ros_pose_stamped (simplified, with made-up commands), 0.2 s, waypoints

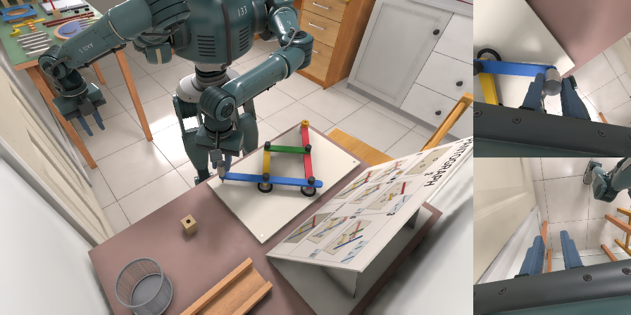R 209 -454 122, 0 0 -100, -37 93 0, 26. L 462 -154 83, 0 0 -100, -62 -79 0, 26. Base. Camera 903 -300 634, -61 26 -75, 40 92 0
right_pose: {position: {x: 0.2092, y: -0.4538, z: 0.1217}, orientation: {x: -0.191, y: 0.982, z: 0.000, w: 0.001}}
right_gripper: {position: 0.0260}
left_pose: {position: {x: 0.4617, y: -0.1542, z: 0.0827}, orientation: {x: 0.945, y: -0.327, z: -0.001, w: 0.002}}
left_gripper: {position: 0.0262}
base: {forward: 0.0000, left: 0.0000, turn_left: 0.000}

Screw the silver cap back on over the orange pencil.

right_pose: {position: {x: 0.2093, y: -0.4538, z: 0.1214}, orientation: {x: -0.191, y: 0.982, z: 0.000, w: 0.001}}
left_pose: {position: {x: 0.4618, y: -0.1541, z: 0.0828}, orientation: {x: 0.884, y: -0.467, z: -0.001, w: 0.002}}
left_gripper: {position: 0.0002}
